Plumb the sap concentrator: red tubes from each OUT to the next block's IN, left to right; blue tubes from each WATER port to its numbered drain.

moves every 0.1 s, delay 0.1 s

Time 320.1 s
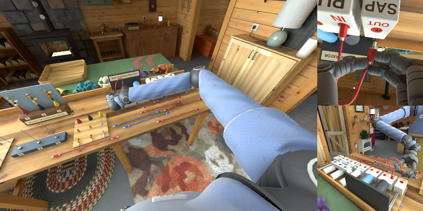C545 R416656435469541586407506463002t500485658i515516660m485504659e560590391 E484546

R500503502
hold
R500502501
R500502501501500500500
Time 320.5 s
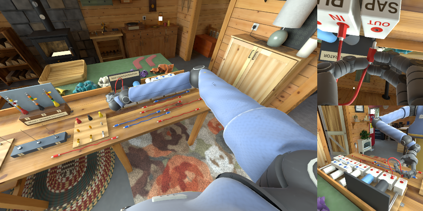C545 R415657435469541586407506463002t500485658i515516660m485504659e559590390 E484546

R499503500504499499500
R499505500507499499500
R499507500512498498500e462455506
R498508499515498498500e452450504
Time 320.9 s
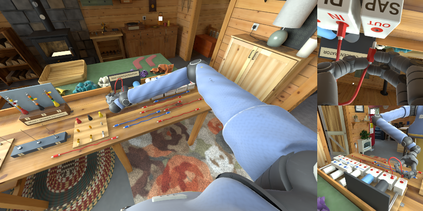C545 R415657435468534588408510463002t500485658i515516660m485504659e554582392 E484546

R499508500514498498500e451459499
R500511500510499498500
R501511501506500499500
R501511502
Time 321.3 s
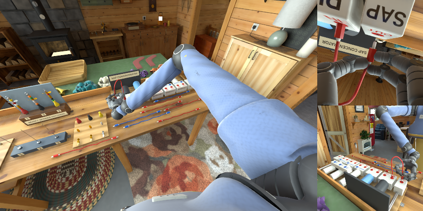C545 R414660434466519592409520463002t500485658i515516660m485504659e536564393 E484546

R502511502500500500500
R502512502t500521487
R501509502
R500507501
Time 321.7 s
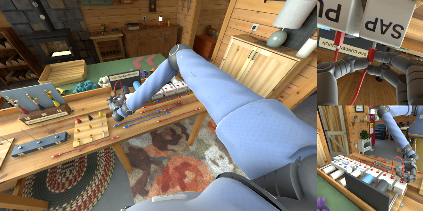C545 R414663435466517592409520463002t500485658i515516660m485504659e531564393 E484546

hold
R500507501
hold
hold
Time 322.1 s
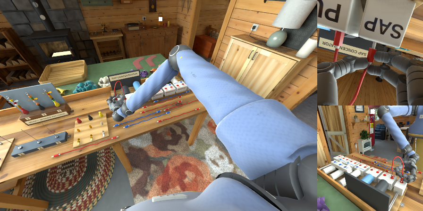C545 R414663435466518592409520463002t500485658i515516660m485504659e531565393 E484546

R501502502
R501497501
R500497502
R500498501i500480489
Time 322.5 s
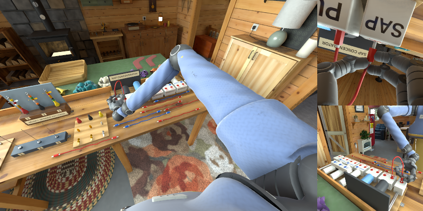C545 R415662435466518592409520463002t500486658i515516660m485504659e532564393 E484546

hold
hold
R500501500
hold
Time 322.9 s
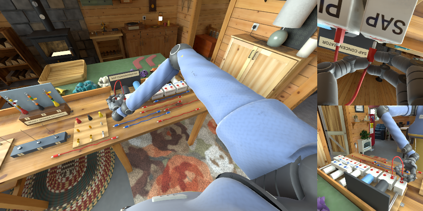C545 R414661434466518592409520463002t500486658i515516660m485504659e532563392 E484546

hold
R500504503
R500505503
R500505502
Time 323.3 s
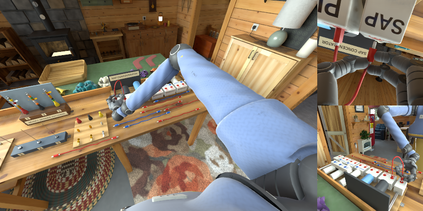C545 R414661434466518592409520463002t500486658i515516660m485504659e532564392 E484546

R501506502
R501508502
R500508501
hold
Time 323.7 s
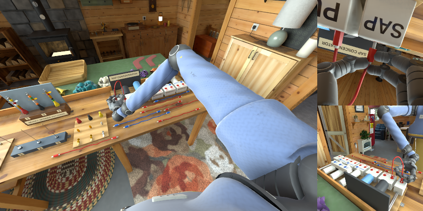C545 R414663435466518592409520463002t500486658i515516660m485504659e531564392 E484546

hold
hold
hold
hold
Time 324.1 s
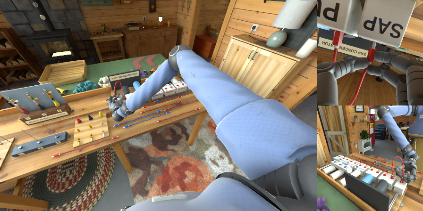C545 R414663435466518592409520463002t500486658i515516660m485504659e531565393 E484546

R501502501
R501498501
R501497502
Rt500521486m500484490
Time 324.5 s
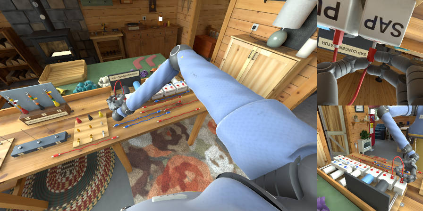C545 R414662435466518592409520463002t500486658i515516660m485504659e532564392 E484546

hold
hold
hold
hold
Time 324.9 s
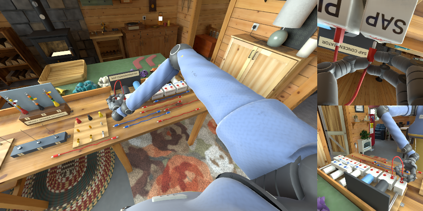C545 R414661434466518592409520463002t500486658i515516660m485504659e532564392 E484546

R501503499
R502504498
R501505499
R501506501
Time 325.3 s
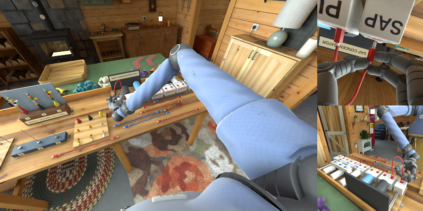C545 R414661434466518592409520463002t500486658i515516660m485504659e532564392 E484546

R501508502
R501509502
R500507501
hold
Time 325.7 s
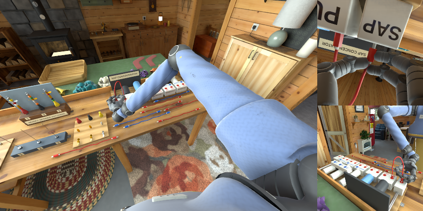C545 R414664434466518592409520463002t500486658i515516661m485504659e531564392 E484546

hold
R501506501
R501507501
R501509501499500501500
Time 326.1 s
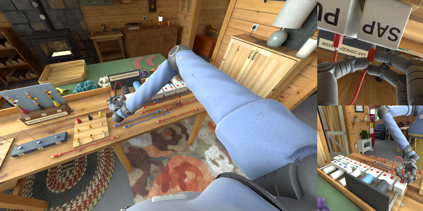C545 R414664434466518592409520463001t500486658i515516661m485504659e530565392 E484546

R501510502499500503500
R501512501498501503500
R501514501498501503500
R501515501498500503500
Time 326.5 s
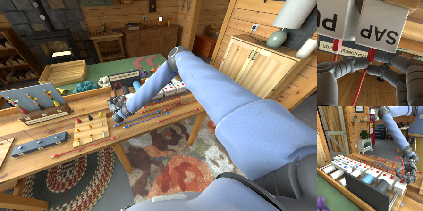C545 R414665435467518593408517464001t500486658i515516661m485504659e530566393 E484546

R500514501499500503500
hold
hold
hold
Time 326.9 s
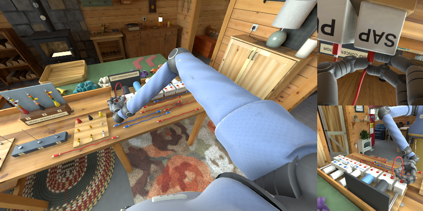C545 R414666435466518593408514464001t500485658i515516660m485503658e530568393 E484546

hold
R501506501
R501501501
R501499501
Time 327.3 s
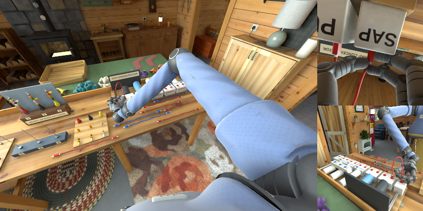C545 R414666435466519592408514464001t500486658i515516660m485503658e531568393 E484546

R501499501
Rm500484490
Ri500480489
hold
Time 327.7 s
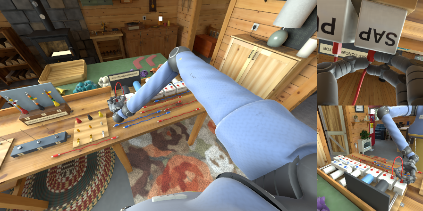C545 R415666433466518592408514464001t500486658i515516660m485503659e531566391 E484546

hold
R501501501t500518487i500482490m500487491
R501502501t500508495i500492495m500500497
Rt500495499i500503498m500514500
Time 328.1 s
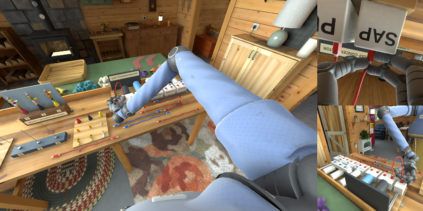C545 R415666433466518592408513464001t500486658i515516660m485503659e530566391 E484546

R501502500t500490501i500507500m500519502
R502502497t500489501i500507500m500517502
R504502493t500493501m500510501
R506499486499499499500t500498500i500502500m500503500
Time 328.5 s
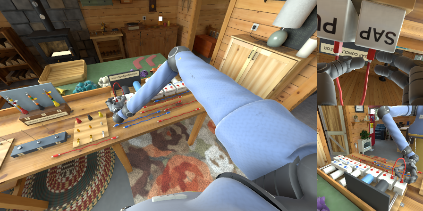C545 R415665432466518592408513464023t500476659i515522660m485522660e530566392 E484546

R507496478498497496500
R507493466496495492500i500499500m500499500
R506491458494492488500
R504493462493491487500
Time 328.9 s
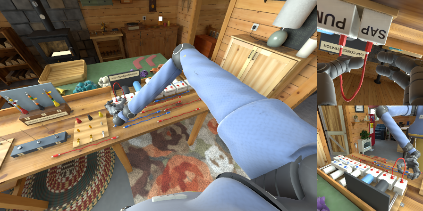C545 R417662420463525590411519458025t500476658i515523660m485523660e535563393 E484546

R502495471493491488500
R500498475493492488500e541550497
R500498476494492488500
R499498478495492489500e524562487
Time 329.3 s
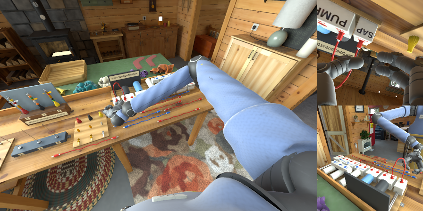C545 R417660407458541581422530445024t500476658i515522660m485523660e555578393 E484546

R500502481495493491500e516565483
R499502484495493491500e505565479
R500504484495493491500e497570474
R500504486495494491500e484568472
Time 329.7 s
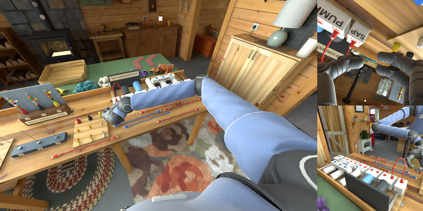C545 R417659397457553573434536434024t500476658i515522660m485523660e565601387 E484546

R500506488495495491500e472563472
R500507492496496492500e467547477
R501509494497496493500e466531483
R500509494497496493500e463516492
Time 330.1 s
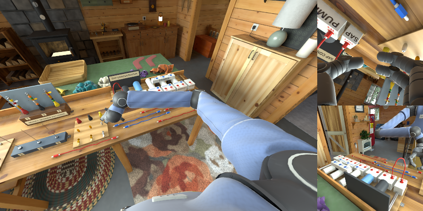C545 R417660392458563565444539427024t500476658i515522660m485523660e562620380 E484546

R500508494497496493500e462497501
R499507493496496494500e462466514
R501507494496497494500e464448522
R502507495496497493500e465452519
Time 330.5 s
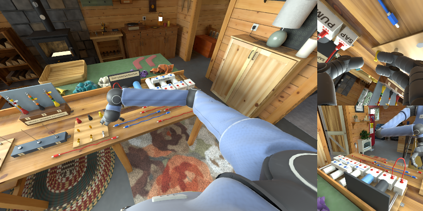C545 R417661388460569560453540422024t500476658i515522660m485523660e555618381 E484546

R501507494496496493500e466462512
R500506493496496493500e468464511
R500508489495493490500e463453512
R499511481492490484500e453441513
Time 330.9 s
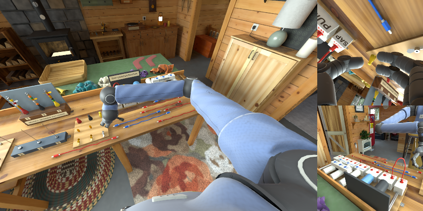C545 R417664383463576554462541417024t500476658i515522660m485523660e549604387 E484546

R499513475489487480500e444436508
R498515469487484475500e436434503
R498518463485482471500e425429496
R498519461484481470500e416429486
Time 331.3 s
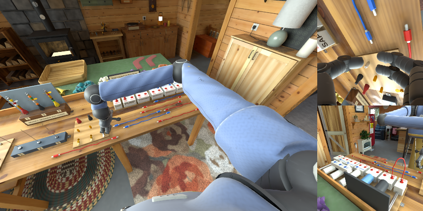C545 R416670370480591535493534406024t500476658i515522660m485523660e533581390 E484546

R498520463484482471500e414435477
R499519470487485476500e424452474
R500517479490489483500
R501513489493494490500e458480480
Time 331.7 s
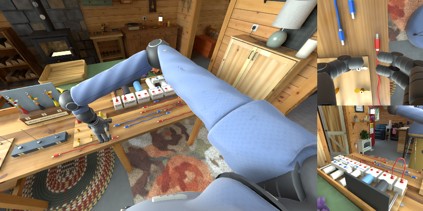C545 R417677356510598516525513404024t500476658i515522660m485523660e505557385 E484546

R502511497496497495500e468479484
Re477483488
R500504501
hold
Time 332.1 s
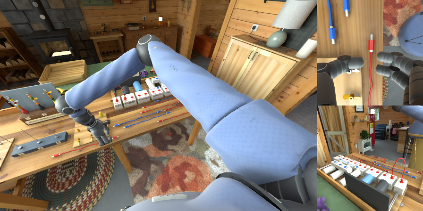C545 R417681353516598512530507405024t500476658i515522660m485523660e496552381 E484546

hold
R500501501
hold
hold
R500501501
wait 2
R504506503499500499500e487495493
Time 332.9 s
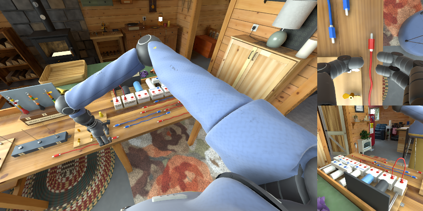C545 R417681353516598512530507405024t500476658i515522660m485523660e496552381 E484546

R508511504497501499500e488493493
R511516504496501499500e488490493
R511519505496501499500e488489493
R508519504e484491491
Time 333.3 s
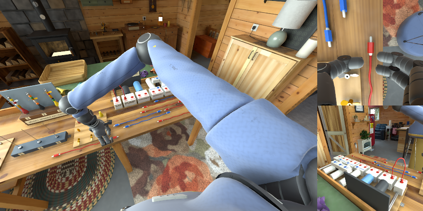C545 R420684354517598508529503404024t500476658i515522660m485523660e496550381 E484546

R505516503t500504500i500496500m500496500e484494491
R502510503t500510500i500495500m500495500e487495493
R502508502t500504500i500495500m500495500e489499494
R502505502t500503500i500495500m500496501
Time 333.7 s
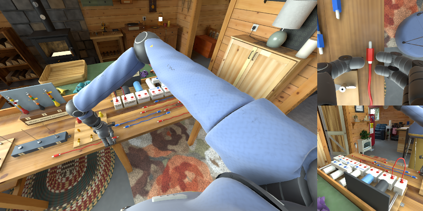C545 R422691354518598506529501404017t500480659i515520660m485520659e495549380 E484546

Rt500502500i500495500m500497502
Rt500498500m500497502
Rt500497500m500497502
Rt500502499i500498499m500500501
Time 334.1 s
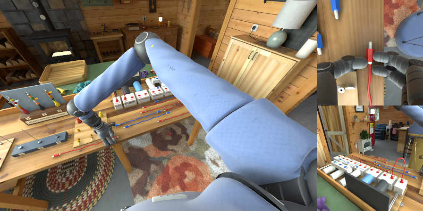C545 R422691355518598506529501404010t500483659i515514660m485515658e495549381 E484546

Ri500498499
Rt500505498i500497498m500500501
Rt500503499i500498499m500500501
hold
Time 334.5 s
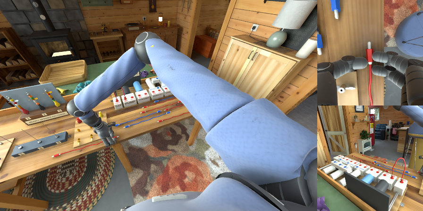C545 R422691355518598506529501404008t500483658i515513660m485515658e495549381 E484546

hold
R501502502
R501499502
R501494502
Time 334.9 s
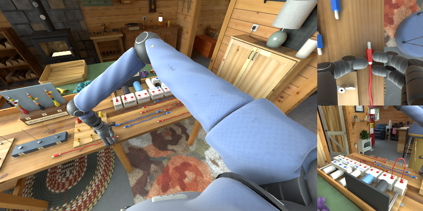C545 R422691355518598506529501404007t500484658i515513660m485515658e495549380 E484546

R501487501t500503499i500497499m500499500
R502479501501500503500m500498500
R504475501502499507500t500504498i500496498
R508472503504499513500i500495498m500497499
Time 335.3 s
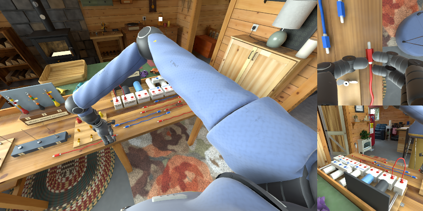C545 R423683355515599508529503404007t500484658i515513660m485515659e498545381 E484546

R511473504505499518500t500505498m500497499e538471512
R514474505507498524500i500494497m500496498e549467513
R515475504508498528500t500506497e558477514
R515477504507498528500t500506497i500493497m500496498e565492515
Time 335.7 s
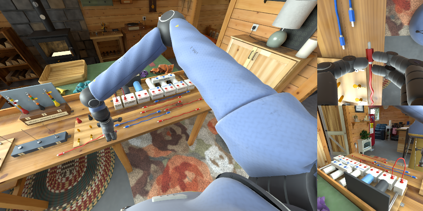C545 R426671356486597518527521406006t500485658i515513660m485514659e518534388 E484546

R513481504506498527500t500507496m500495498e563507513
R512484504506498525500i500492497e560515510
R511486503506498524500t500508496i500492496e561523507
R510487503506498521500i500491495m500494497e559531504
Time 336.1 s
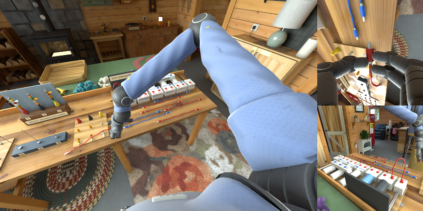C545 R430661357451583527518540410006t500485658i515513661m485513659e549537394 E484546

R509488502506498520500t500509495e559539501
R507488502505498519500t500510495i500490495m500494497
R508489502505498519500
R508487503505498519500t500511494i500489495m500493497
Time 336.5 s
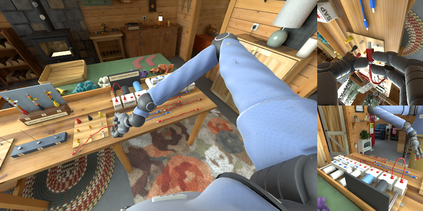C545 R432654357431565533507551414005t500485659i515513661m485513659e577553393 E484546

R510486505506498519500
R510486506506498520500t500512493i500488494m500492496
R510486506506498520500e541558476
R511482507507498522500t500513492i500486493m500491495e535555474
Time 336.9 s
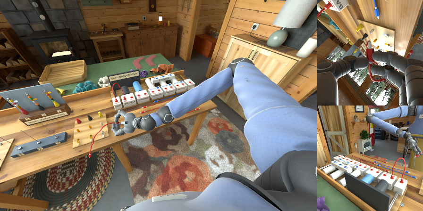C545 R436647359417543535495558418004t500486659i515514661m485512660e603577385 E484546

R513476508508498526500e533555471
R517472509509499529500e527552471
R520467510510499533500t500514491i500485492m500490494e521548473
R522461512511498537500e512546475
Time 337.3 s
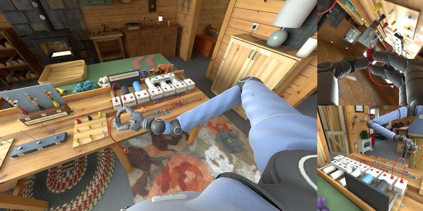C545 R442634361407507536476561425004t500486659i515513661m485511659e619596374 E484546

R525460514511498537500t500515490i500484492e504540481
R526464517511499534500e496534487
R526472522509499528500e494524492
R526480528507499522500t500517489i500483491m500489494e495515495
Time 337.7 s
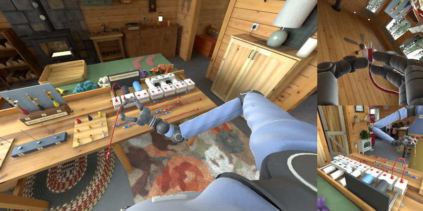C545 R452616367414459531450554433003t500486659i515513661m485511659e624610365 E484546

R521489538505499515500e495507499
R514498547503500509500e494500503
R501504554t500518488i500482490m500489494e488498508
R490508558e481498512
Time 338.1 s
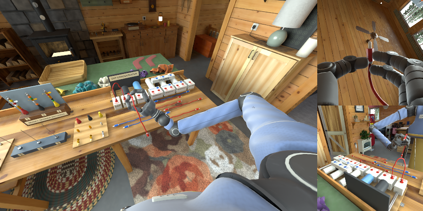C545 R460611384423442527441549435003t500486659i515513661m485510659e624613364 E484546

R483512559498500500500t500519487i500481489m500488493e477498514
R481514558496500498500e478495514
R481521553490500493500t500520486i500480488m500487492e486491511
R484528549484500489500e496484509
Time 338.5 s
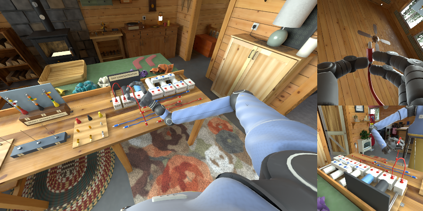C545 R454615408422444528442547433002t500486659i515513661m485509659e615613368 E484546

R487536543478499485500e506474509
R488544538473497480500t500521485i500479488m500486492
R490547535470497478500
R492547533469497477500t500522484i500478487m500486491
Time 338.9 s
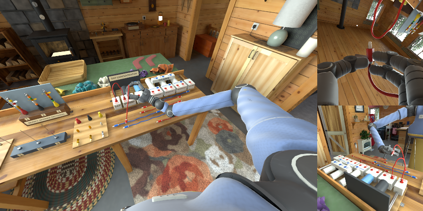C545 R448631425412473538454534418002t500486659i515513661m485509659e615606371 E484546

R492546532470497478500e501454515
R493543532472497479500e491455518
R494536529477498482500
R495526524483498486500
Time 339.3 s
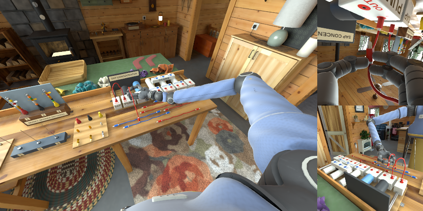C545 R444650438408513537464508407002t500486659i515513661m485509659e615591376 E484546

R497516516490499491500
R499508510495500495500
R500505505
R500503502499500499500t500520486i500479489m500488493
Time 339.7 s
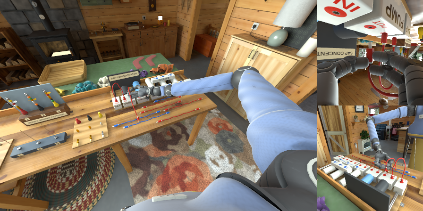C545 R443656444410527533466500406002t500486659i515513661m485509659e611585379 E484546

R500502501t500517489i500482491m500490495
Rt500514491i500485492m500493496
Rt500512492i500487493m500494496
Rm500494496
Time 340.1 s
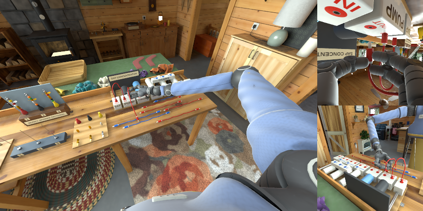C545 R442656444410528533466500406003t500486660i515513662m485510659e611585380 E484546

hold
R500503501
hold
hold
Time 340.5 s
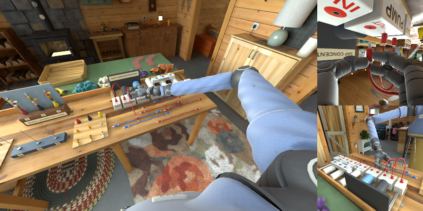C545 R442656444410528533466500406003t500486660i515513662m485510659e611585380 E484546

hold
R501504502498500503500
R503507503497501507500
R504511503496502509500t500513492i500486493m500492496
